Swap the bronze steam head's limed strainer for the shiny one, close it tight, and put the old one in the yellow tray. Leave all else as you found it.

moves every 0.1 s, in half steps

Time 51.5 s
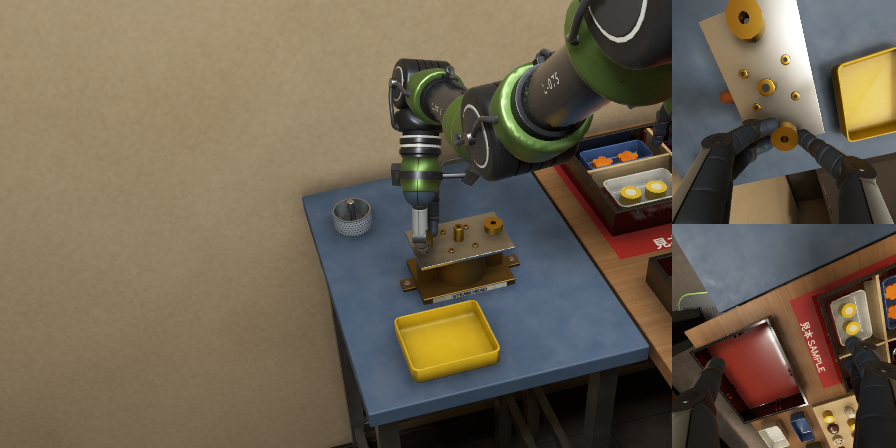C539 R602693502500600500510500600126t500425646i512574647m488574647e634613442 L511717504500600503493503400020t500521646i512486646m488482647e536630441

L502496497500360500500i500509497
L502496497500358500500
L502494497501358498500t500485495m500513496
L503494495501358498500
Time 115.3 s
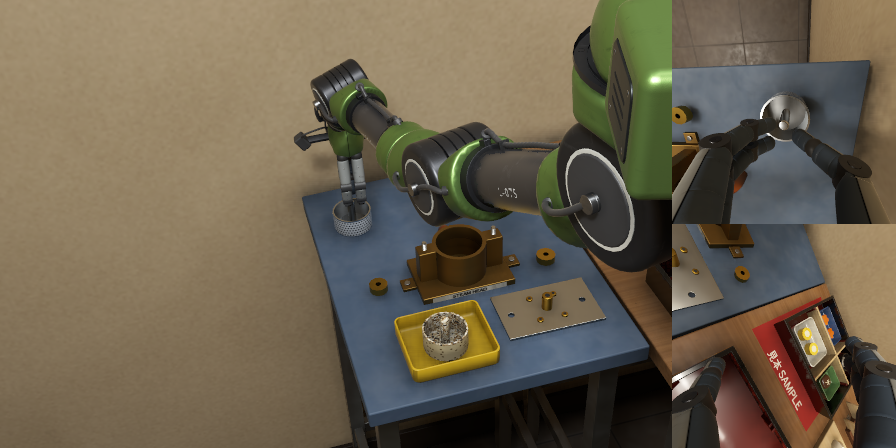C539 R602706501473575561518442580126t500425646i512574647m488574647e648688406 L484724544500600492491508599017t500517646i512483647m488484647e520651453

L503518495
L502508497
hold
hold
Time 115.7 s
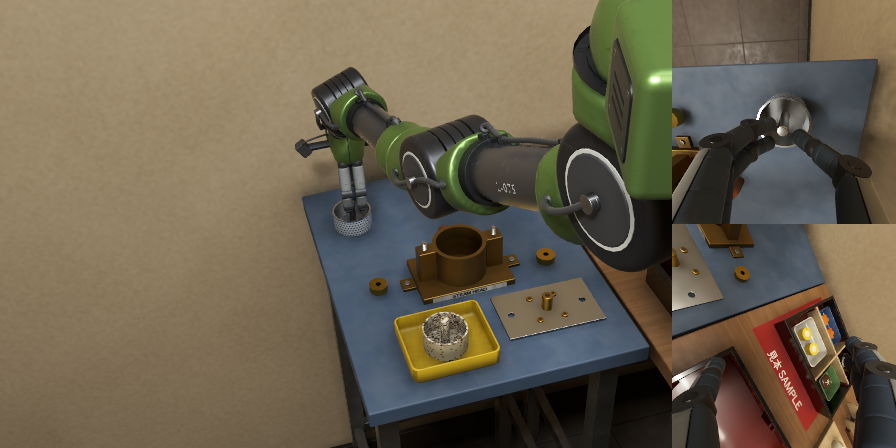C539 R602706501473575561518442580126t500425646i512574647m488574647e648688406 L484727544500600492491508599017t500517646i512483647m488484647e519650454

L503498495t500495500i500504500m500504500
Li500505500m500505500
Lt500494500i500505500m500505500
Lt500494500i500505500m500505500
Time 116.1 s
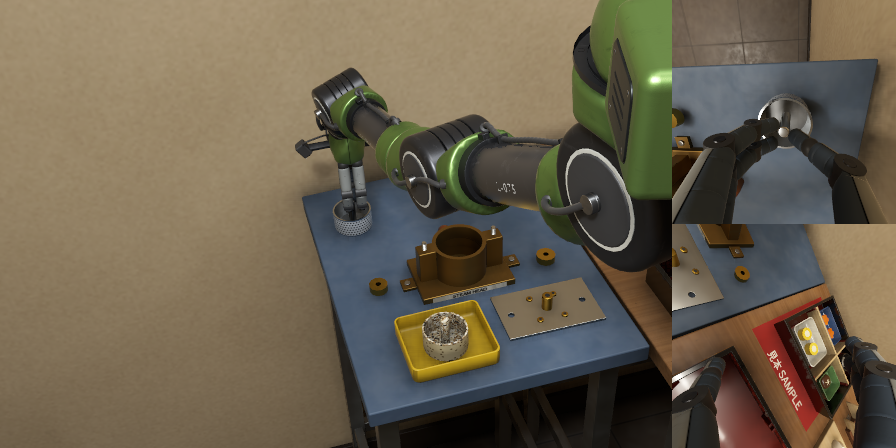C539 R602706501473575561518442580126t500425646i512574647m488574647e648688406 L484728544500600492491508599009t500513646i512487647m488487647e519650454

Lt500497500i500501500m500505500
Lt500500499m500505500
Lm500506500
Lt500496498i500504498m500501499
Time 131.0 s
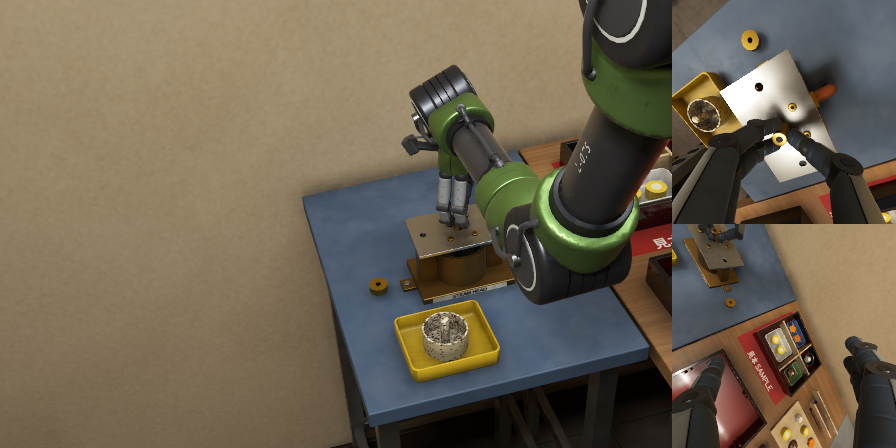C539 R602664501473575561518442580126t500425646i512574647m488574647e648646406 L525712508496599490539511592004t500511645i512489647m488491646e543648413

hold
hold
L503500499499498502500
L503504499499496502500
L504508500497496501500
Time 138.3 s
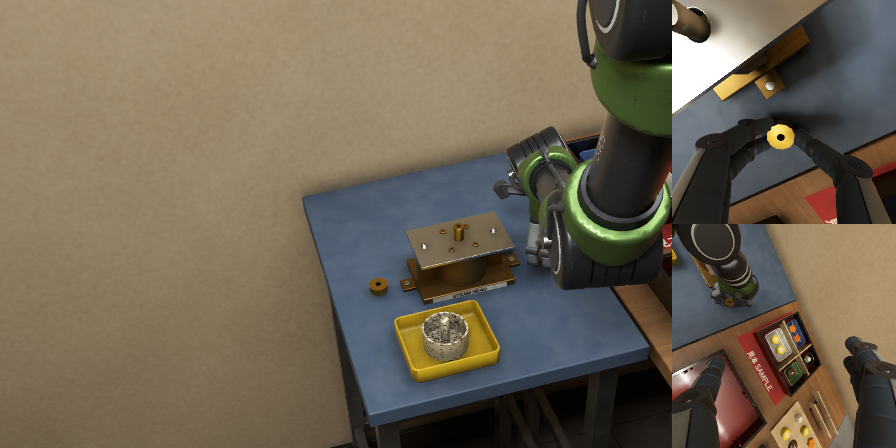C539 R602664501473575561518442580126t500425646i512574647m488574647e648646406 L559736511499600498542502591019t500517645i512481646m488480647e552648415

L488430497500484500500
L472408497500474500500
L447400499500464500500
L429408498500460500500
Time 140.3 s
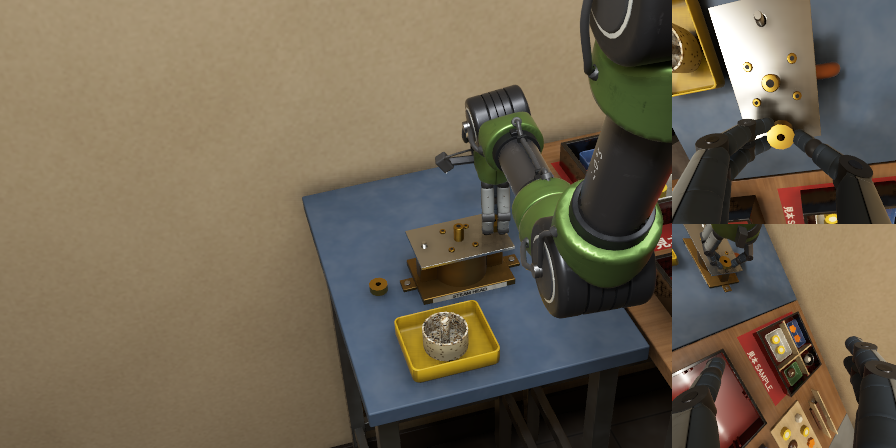C539 R602664501473575561518442580126t500425646i512574647m488574647e648646406 L538717511500600497505503600019t500517645i512481646m488480646e549650409

hold
L502498497500540500500
L501498494500582500500
L501498494500616500500
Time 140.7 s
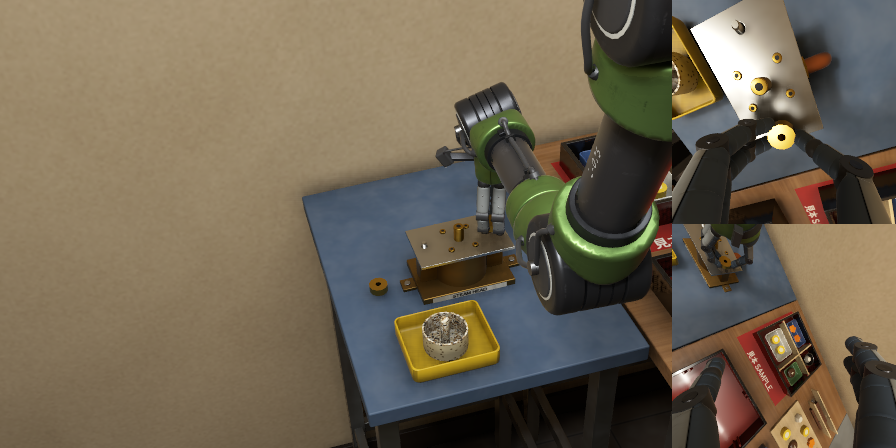C539 R602664501473575561518442580126t500425646i512574647m488574647e648646406 L539717511499600497534503594019t500518645i512482646m488481646e548649410

L500498496501630498500
L502496497501636498500
L502496497501640498500
L499496497501640498500
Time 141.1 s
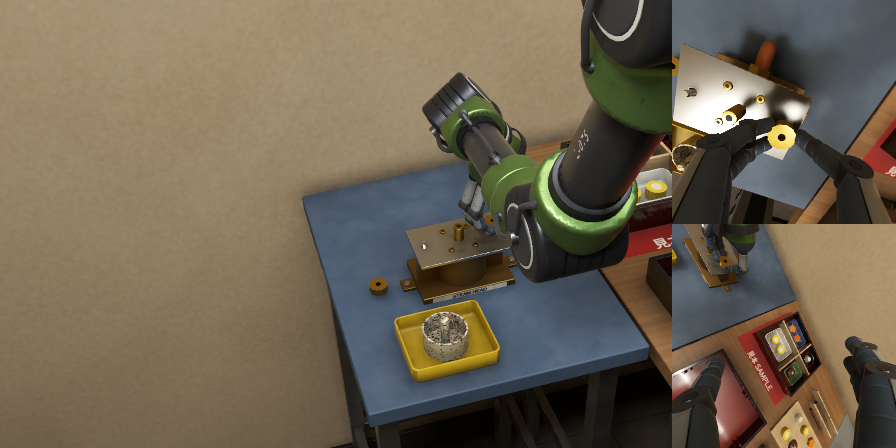C539 R602664501473575561518442580126t500425646i512574647m488574647e648646406 L539717510497600499592503540019t500518645i512482646m488481646e544646419

L499498497501640498500
L499498497498640499500
L498496499498640499500
L498496499497640501500
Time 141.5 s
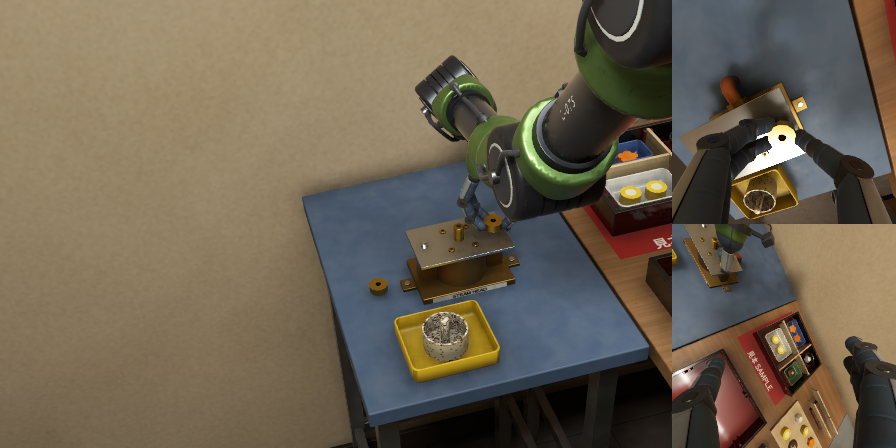C539 R602664501473575561518442579126t500425646i512574647m488574647e648646406 L539717510498600502590503457019t500518645i512482646m488482646e541637433

L498496499499640502500
L500496500499640502500
L500496500499640502500
L500496500499640502500t500485495m500511497
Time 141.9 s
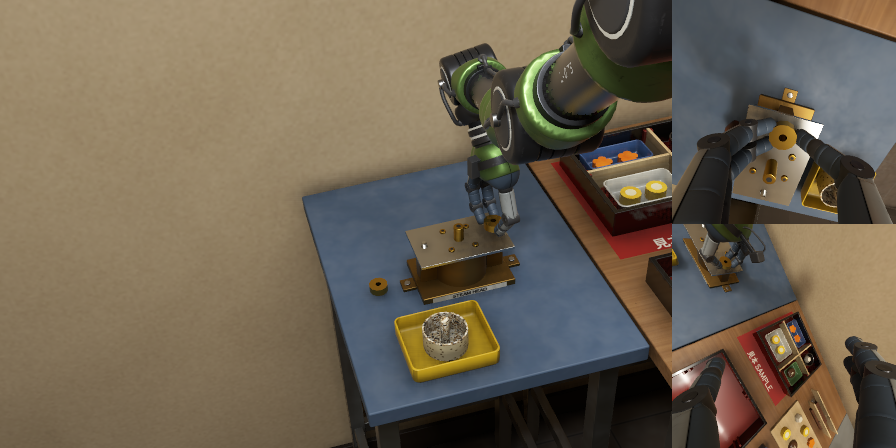C539 R602664501473575561518442579126t500425646i512574647m488574647e648646406 L538717510500600503528503404019t500519645i512483646m488482646e543628445

L500496500499640502500
L500496500499640502500
L502496501501640503500
L502496501501640503500
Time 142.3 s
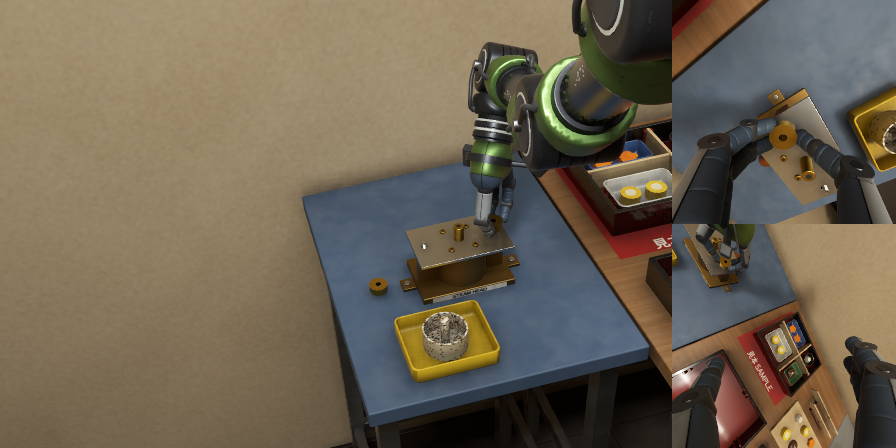C539 R602664501473575561518442580126t500425646i512574647m488574647e648646406 L538717510503600502447503415019t500519645i512483646m488483646e549630443

L502496501501640503500
L502496501501640503500
L502498501502640504500
L503496499502640504500
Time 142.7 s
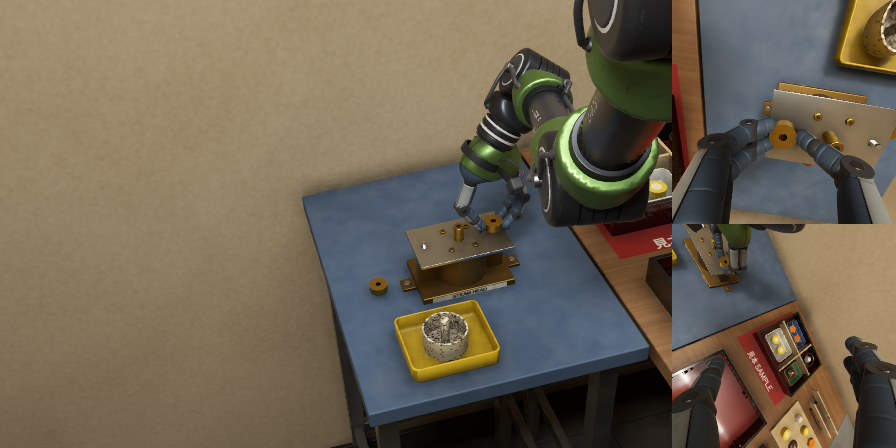C539 R602664501473575561518442580126t500425646i512574647m488574647e648646406 L538717510503600500402503483019t500519645i512483646m488483646e553640431

L503496499503640502500
L503498499503640502500
L503498499503640502500
L503496499503636502500
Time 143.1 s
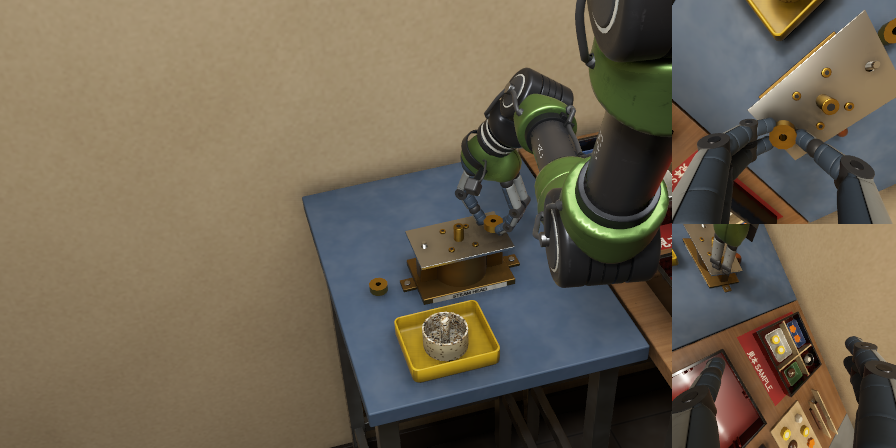C539 R602664501473575561518442580126t500425646i512574647m488574647e648646406 L538717510502600498422503562019t500519645i512483646m488483646e552647416

L503496499503630502500
L503496499503608502500t500491497i500505498m500506498
L503496499504574500500t500499500i500501500m500501500
L503496499503540499500t500501500i500499500m500499500
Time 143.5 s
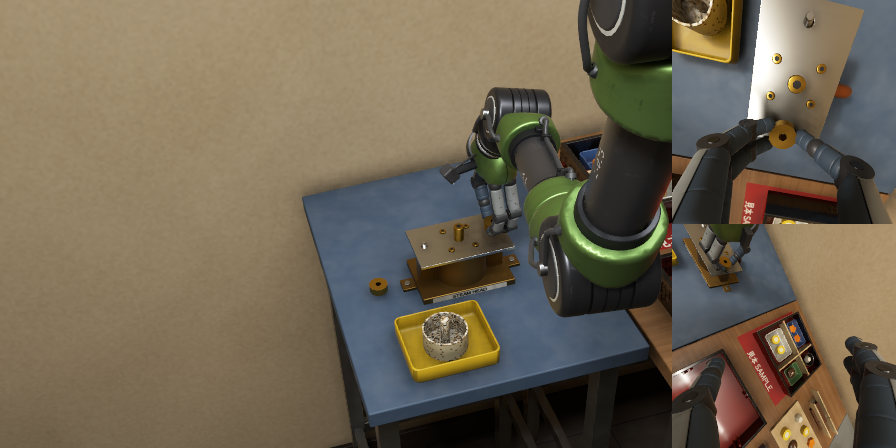C539 R602664501473575561518442580126t500425646i512574647m488574647e648646406 L538717510500600498471502596021t500520646i512482646m488481647e550650409

Lt500503500i500498500m500498500
Lt500504500i500497500m500497500
Lt500506500i500494500m500494500
Lt500504500i500493500
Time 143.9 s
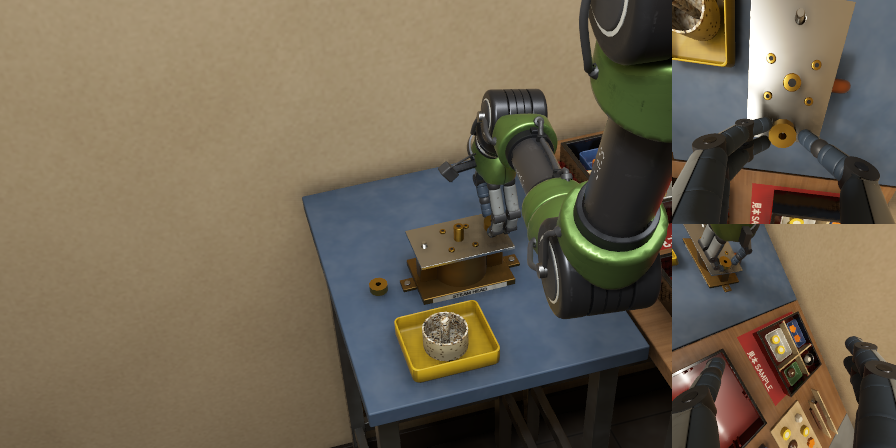C539 R602664501473575561518442580126t500425646i512574647m488574647e648646406 L539717511501600498475502597031t500525646i512478646m488477647e550650409

Li500496500
hold
hold
L500500496
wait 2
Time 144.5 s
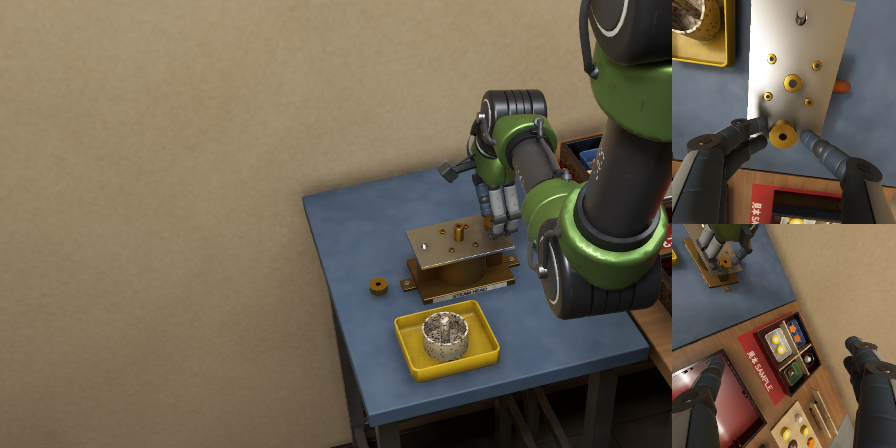C539 R602664501473575561518442580126t500425646i512574647m488574647e648646406 L538717510501600498474502597035t500526646i512475646m488475647e550650408

hold
L501498498500460500500
L501498498500420500500
L501496498500388500500
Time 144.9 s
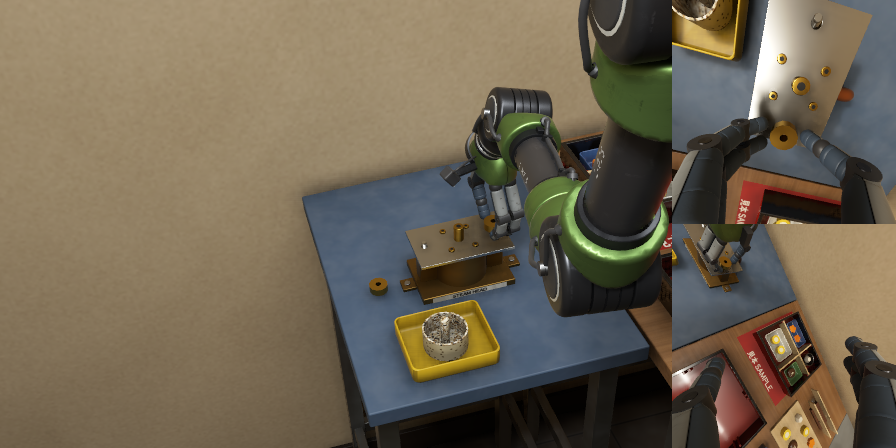C539 R602664501473575561518442580126t500425646i512574647m488574647e648646406 L538717510502600498456503590035t500526646i512475646m488475647e551650410

L501496498500374500500
L501496498500364500500
L501496498501360503500
L501496498501360503500
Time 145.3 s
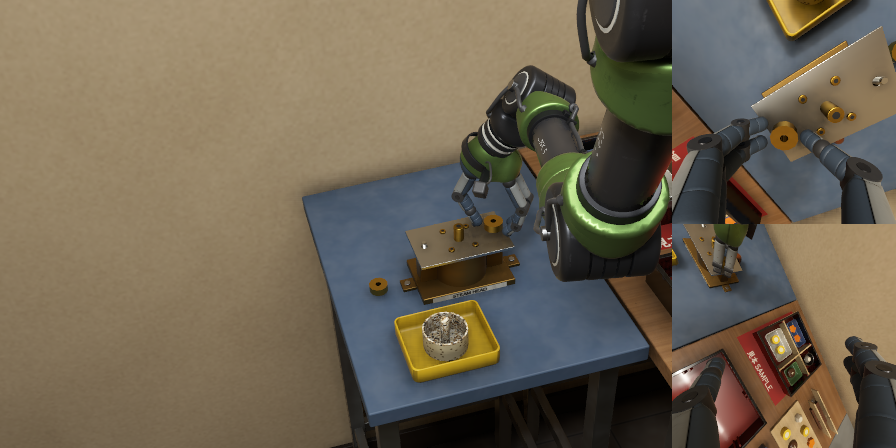C539 R602664501473575561518442580126t500425646i512574647m488574647e648646406 L538717510503600499405503531035t500526646i512475646m488475647e553646419

L501496498499360502500
L501496498500360500500
L501496498500360500500
L500498496498360499500
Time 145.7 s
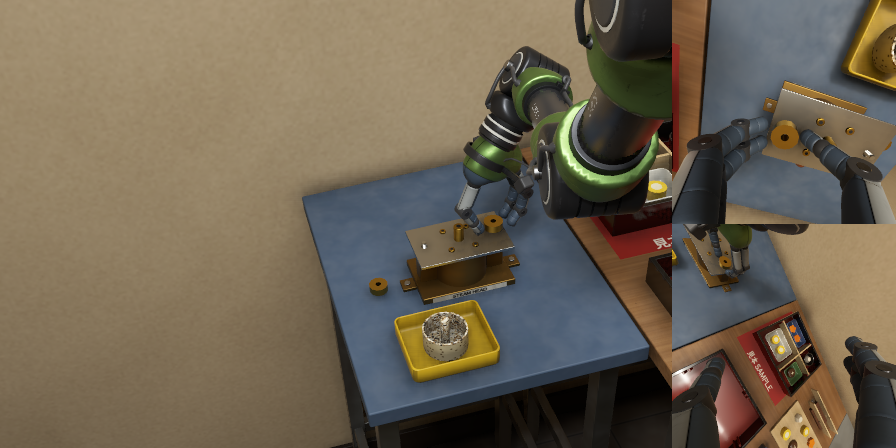C539 R602664501473575561518442580126t500425646i512574647m488574647e648646406 L538717510502600502414503449035t500526646i512475646m488475647e552637434

L500498496498360499500
L500496496498360499500
L500496496498360499500
L500496496498360499500
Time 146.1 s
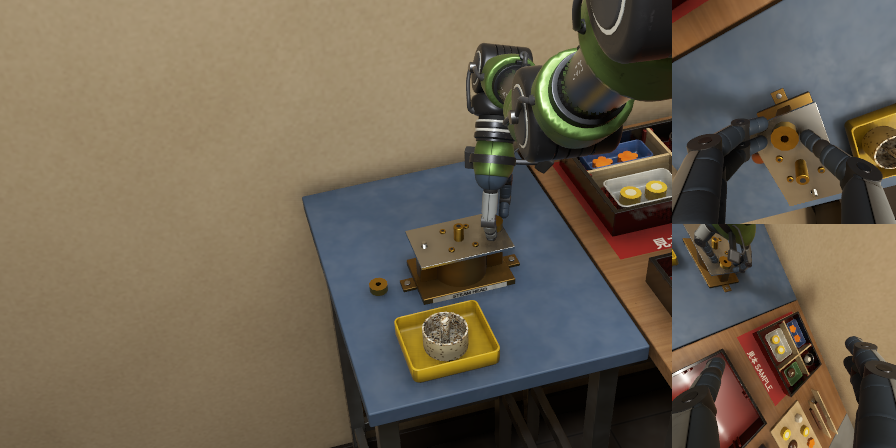C539 R602664501473575561518442580126t500425646i512574647m488574647e648646406 L538717510500600503482503402035t500526646i512475646m488475647e548627446

L500496496500360500500
L500496496500360500500
L503496495501360498500
L505496496501360498500
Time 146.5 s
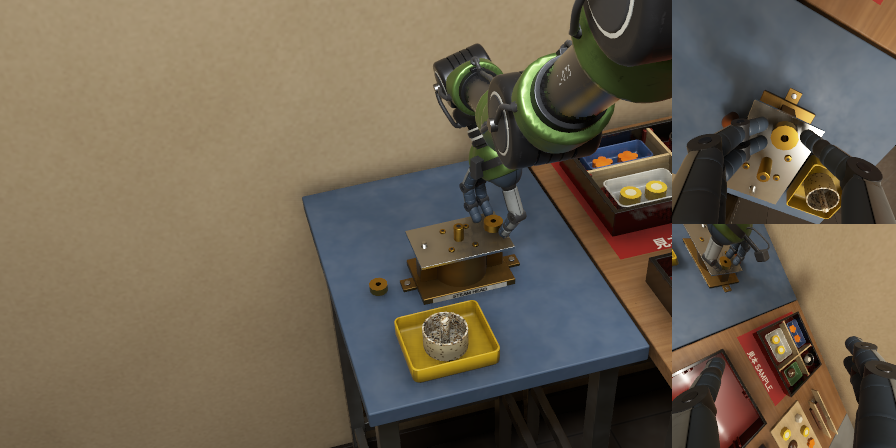C539 R602664501473575561518442580126t500425646i512574647m488574647e648646406 L538717510498600502562503422035t500526646i512475646m488475647e542630442

L503496495501360498500
L502496497501360498500
L502498497501360498500
L502498497501360498500
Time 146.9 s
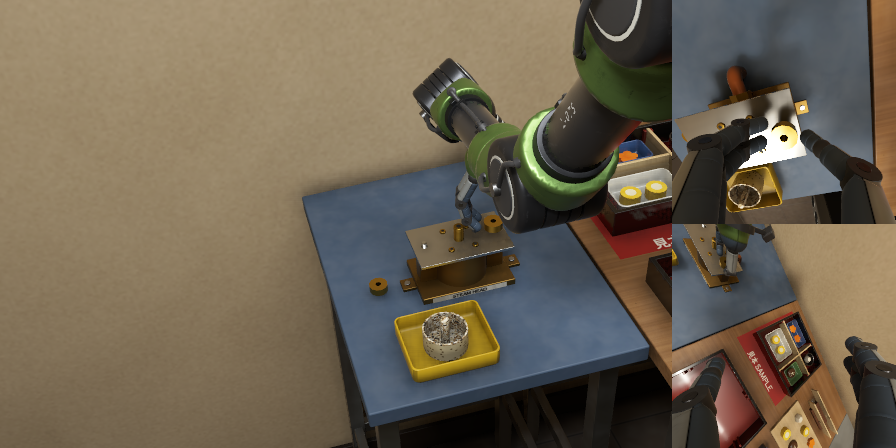C539 R602664501473575561518442580126t500425646i512574647m488574647e648646406 L538717510497600500600503496035t500526646i512475646m488475647e541640429

L504498498501360498500t500498500m500502500
L504496498503360499500t500494500i500505500m500506500
L504498498503360499500
L501498498502366501500t500494500m500506500
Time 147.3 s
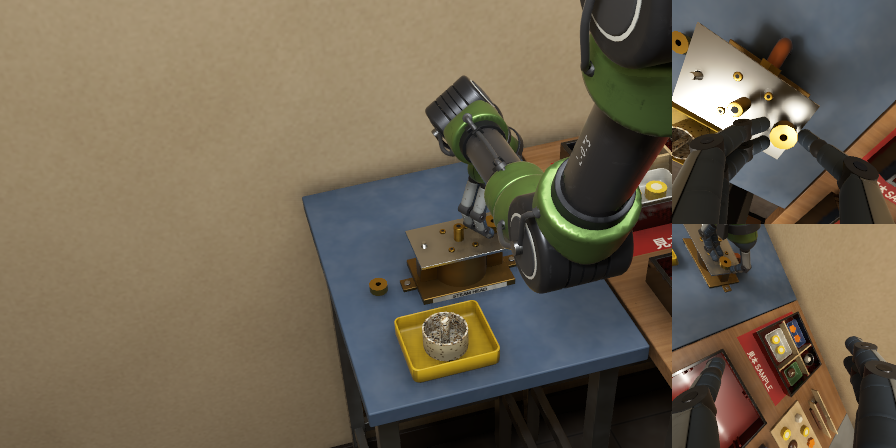C539 R602664501473575561518442580126t500425646i512574647m488574647e648646406 L538717510498600498569503573027t500523646i512478646m488479647e545648415

L501498498502372501500t500499499i500505500m500506499
L502498501503392499500i500505500m500506499
L502498501504430500500m500501499
L503498499503484499500t500498500i500501500m500501500
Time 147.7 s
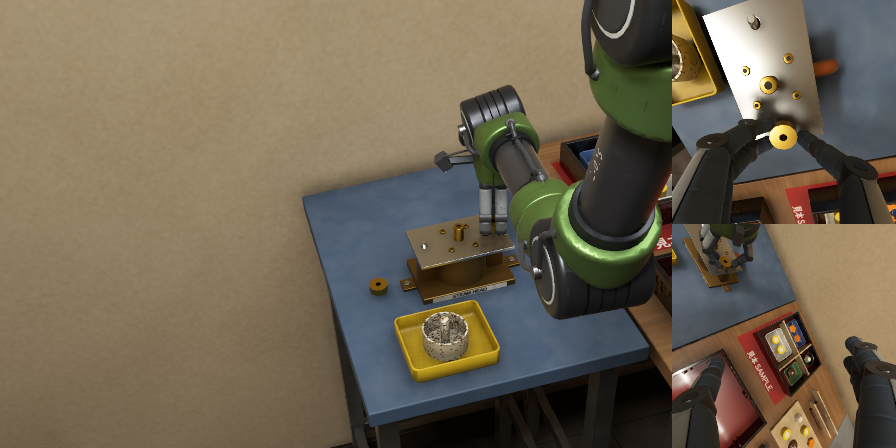C539 R602664501473575561518442580126t500425646i512574647m488574647e648646406 L538717510500600498509502600023t500522645i512481647m488482647e548650409

L504498498500544500500t500492498i500504498m500506498
L504500498497590501500t500487496i500509497m500512496
L502500497499618502500t500485494i500511495m500513495
L502498497500632500500i500511496m500511496
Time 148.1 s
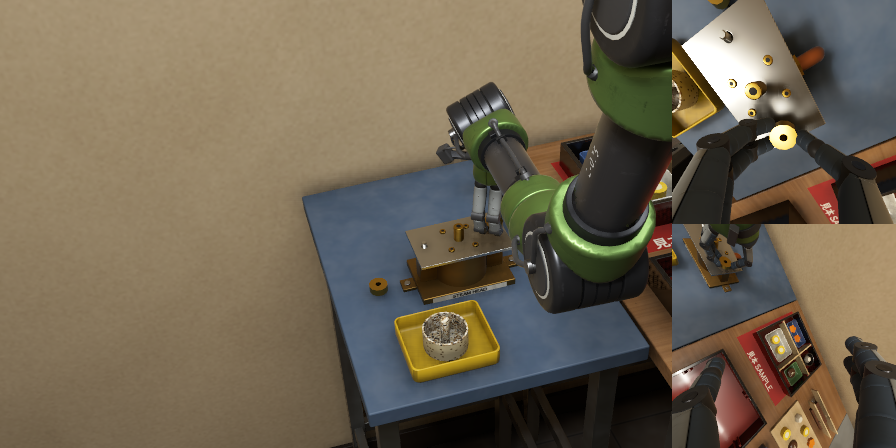C539 R602664501473575561518442580126t500425646i512574647m488574647e648646406 L538717510498600497548504588020t500520645i512482646m488484646e547649412

L502498497501638498500m500511496
L502498497499640497500
L502498497499640497500
L502498497498640499500
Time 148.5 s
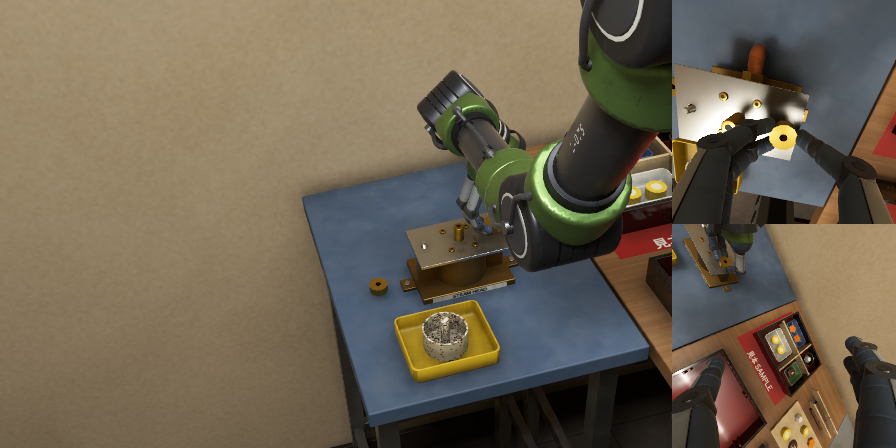C539 R602664501473575561518442580126t500425646i512574647m488574647e648646406 L539717510497600500597503523019t500520644i512483646m488484646e542643423

L502498497500638500500
L502496497498638499500
L501496498498638499500
L501496498497640501500
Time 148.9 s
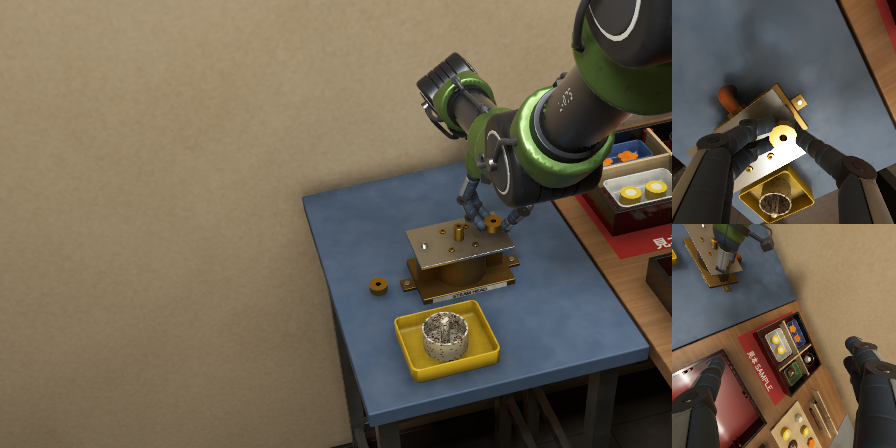C539 R602664501473575561518442580126t500425646i512574647m488574647e648646406 L538717510498600502582503443019t500520644i512483646m488484646e541634438

L501496498499640502500
L501496498499640502500
L501496498499640502500
L501496498499640502500
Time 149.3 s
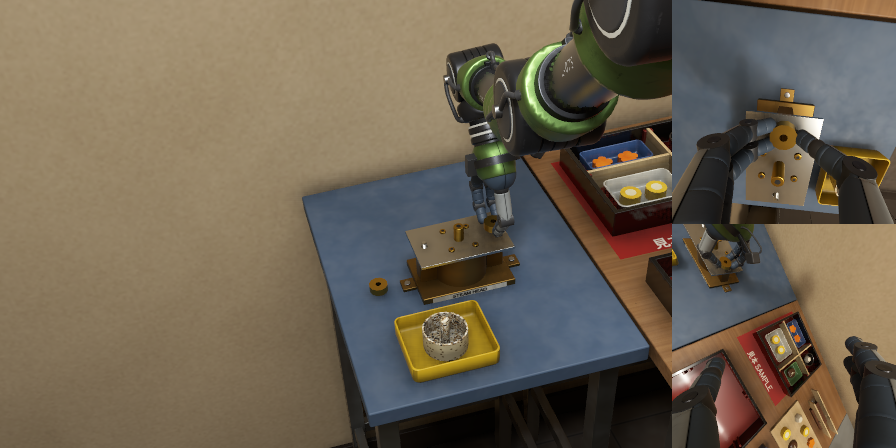C539 R602664501473575561518442580126t500425646i512574647m488574647e648646406 L538718510501600503512503401019t500520644i512483646m488484646e545626447

L499498497501640503500
L501498498501640503500
L501498498501640503500
L501496498501640503500
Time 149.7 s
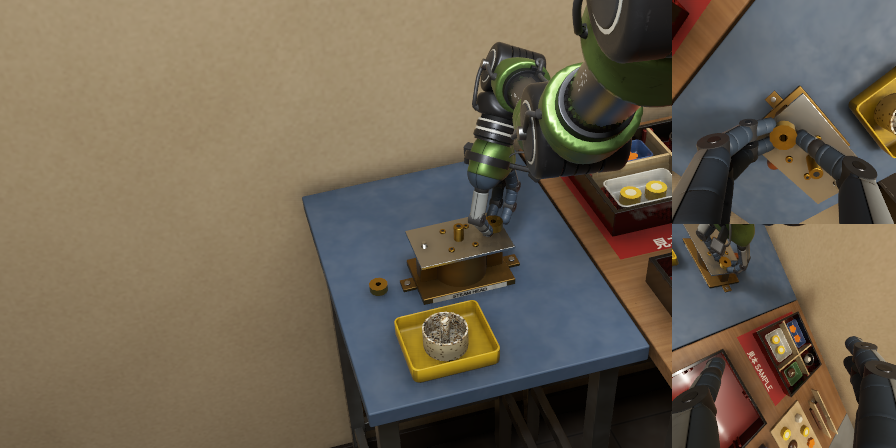C539 R602664501473575561518442580126t500425646i512574647m488574647e648646406 L538718510503600502434503425019t500520644i512483646m488484646e551633440

L501498498502640504500
L501498498502640504500
L503498499502640504500
L503498499503640502500
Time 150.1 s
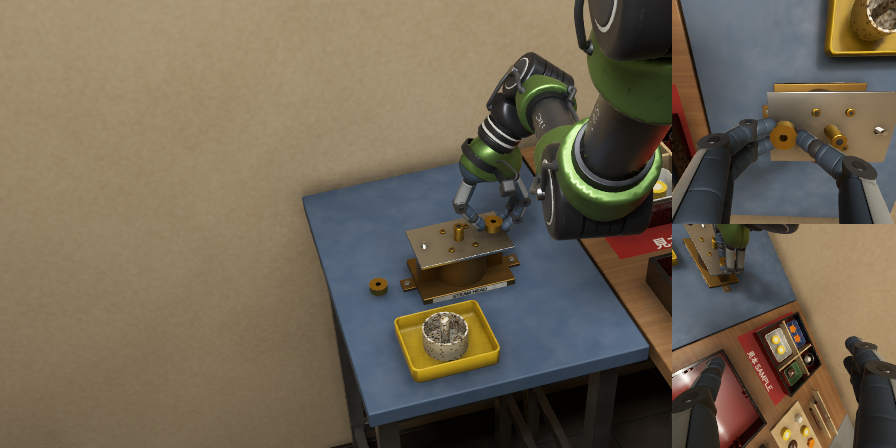C539 R602664501473575561518442580126t500425646i512574647m488574647e648646406 L538718510503600499400503500019t500520644i512483646m488484646e553643426

L503496499503640502500
L503496499503640502500
L503496499503634502500
L503498499504628500500t500488496i500509497m500510497
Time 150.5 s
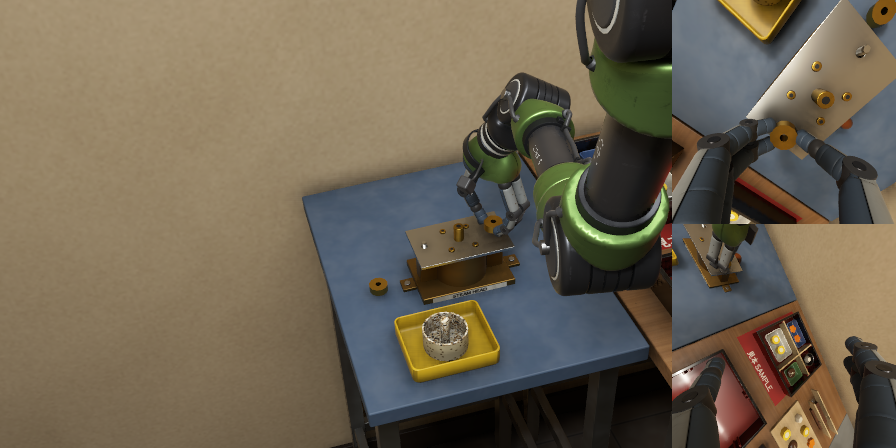C539 R602664501473575561518442580126t500425646i512574647m488574647e648646406 L538718510502600497433504574019t500520644i512483646m488484646e552649413

L503496499504598500500t500494499i500504499m500504499
L502496501504562500500t500501500i500499500m500499500
L502496501504530500500t500502500i500498500m500498500
Lt500503500i500497500m500497500
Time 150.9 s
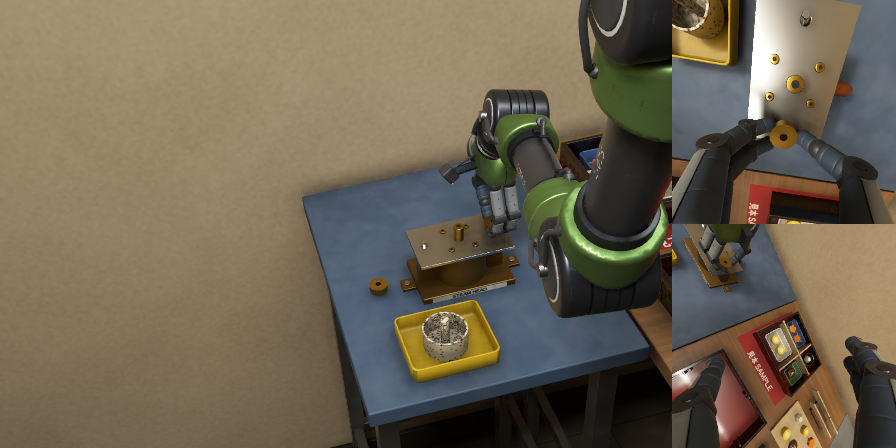C539 R602664501473575561518442580126t500425646i512574647m488574647e648646406 L538717510500600498473502596023t500522645i512481646m488483646e550650409

L501498498t500504500i500497500m500496500
L501498498500500500500t500503500i500497500
Lt500501500m500497500
L501498498500498500500i500497500m500496500
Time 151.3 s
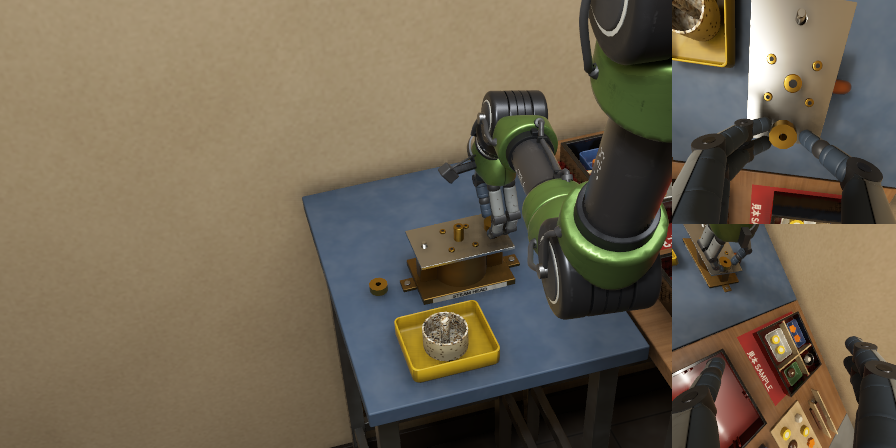C539 R602664501473575561518442580126t500425646i512574647m488574647e648646406 L538717510500600498474502597029t500525645i512478646m488479646e550650409

L502498497500470500500t500501500m500496500
L500498496500430500500i500498500
L500496496500394500500i500498500
L501496498500374500500m500499500
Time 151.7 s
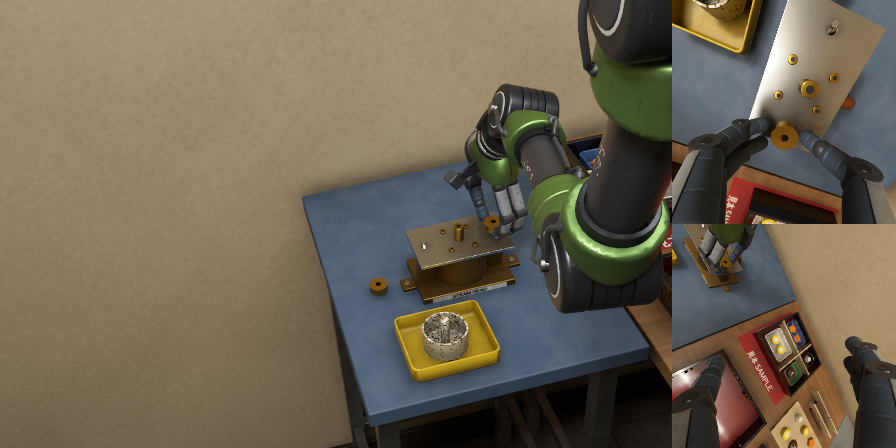C539 R602664501473575561518442580126t500425646i512574647m488574647e648646406 L538718510502600498444503583033t500526645i512475646m488475646e551649411

L500494500502366501500
L502494501502362501500
L500494500502360501500
L501496498500358500500t500501500
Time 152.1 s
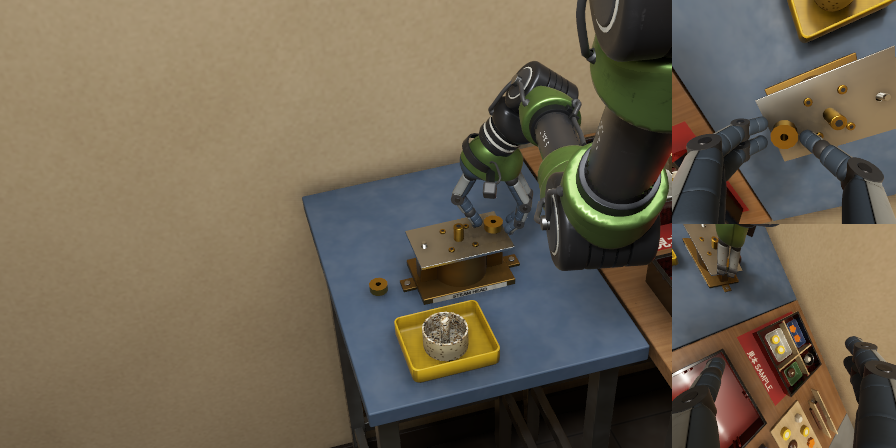C539 R602664501473575561518442580126t500425646i512574647m488574647e648646406 L538717510503600500401503515034t500526645i512474646m488475646e553645422

L499496497497360501500
L501498498497360501500
L501498498498360499500
L500498496500360500500
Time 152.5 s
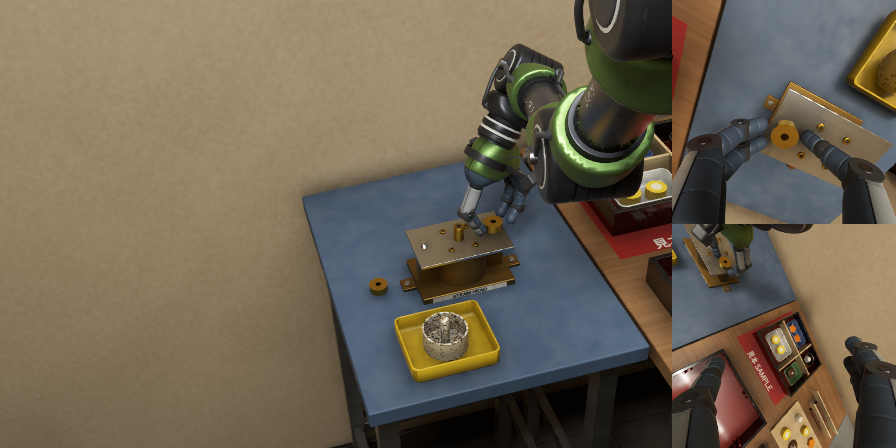C539 R602664501473575561518442580126t500425646i512574647m488574647e648646406 L538717510502600502424503435035t500527645i512474646m488475646e552635438

L501498494500360500500
L500498496498360499500
L500496496498360499500
L500496496498360499500
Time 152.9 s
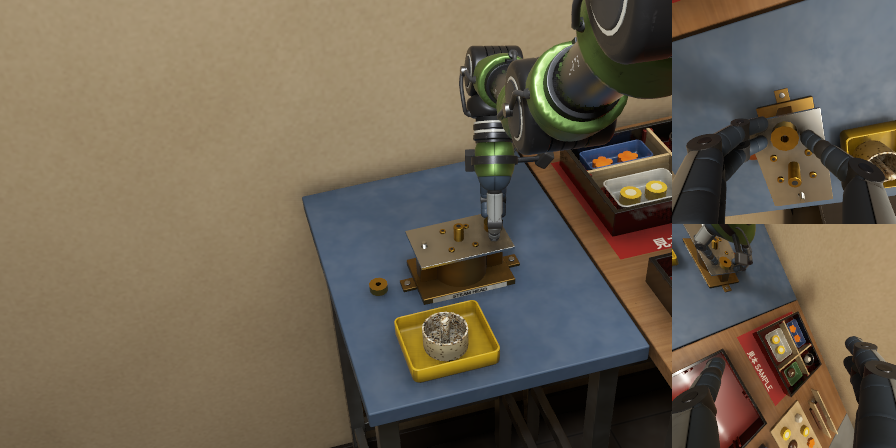C539 R602664501473575561518442580126t500425646i512574647m488574647e648646406 L539718510500600503499503400035t500527645i512474646m488475646e546626447

L501496494500360500500
L502496497501360498500
L502494497501360498500
L502494497501360498500
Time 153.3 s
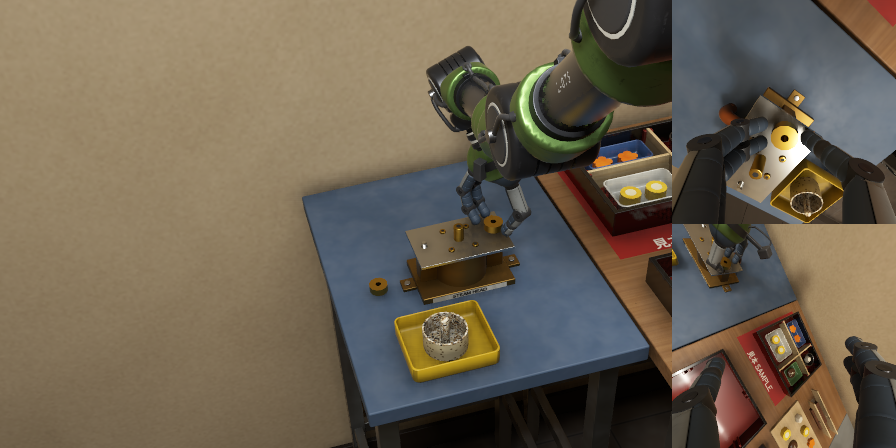C539 R602664501473575561518442580126t500425646i512574647m488574647e648646406 L538717510497600502575503434035t500527645i512474646m488475646e541632440

L503496495501360498500
L504496498501360498500
L504496498501360498500
L504496498501360498500
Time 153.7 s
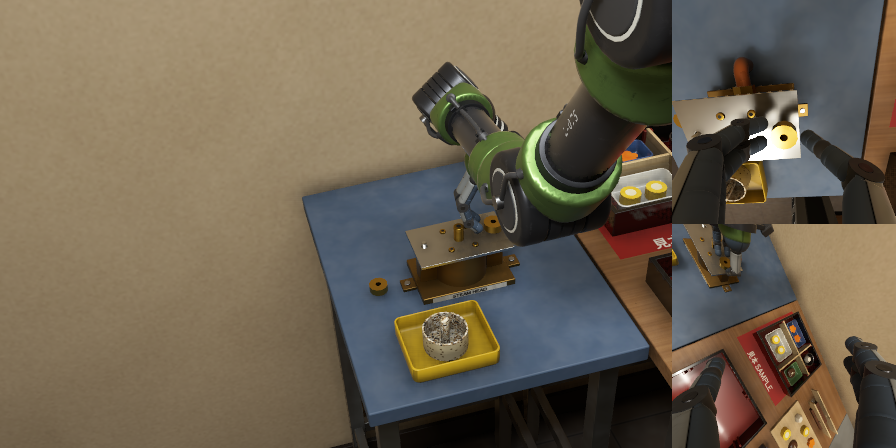C539 R602664501473575561518442580126t500425646i512574647m488574647e648646406 L538717510497600499599503513035t500527645i512474646m488475646e542642426

L502498497501362498500t500496500i500505500m500505500
L502500497502362501500
L501500498502364501500
L501500498502368501500t500496500i500505500m500505500
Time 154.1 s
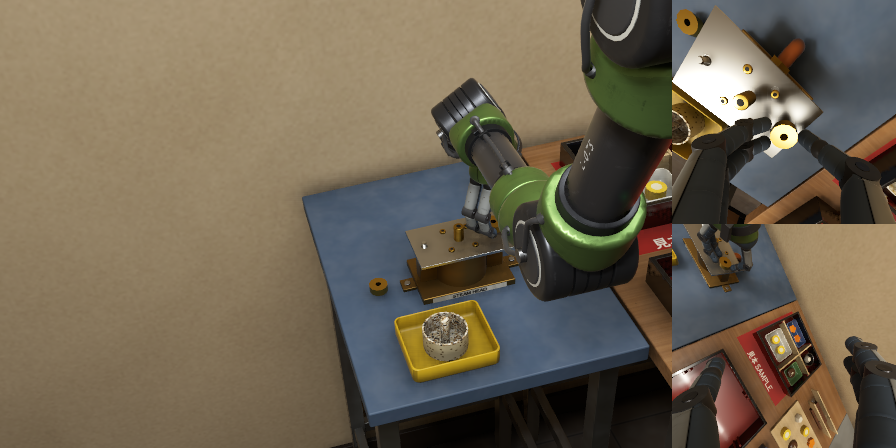C539 R602664501473575561518442580126t500425646i512574647m488574647e648646406 L538717510498600497556504583027t500523645i512479646m488479646e546648413

L503500499503384499500i500504500m500505500
L503500499504424500500t500501500i500504500m500505500
L503498499502472501500i500505500m500502500
L502498497500534500500t500497499i500502499m500503499
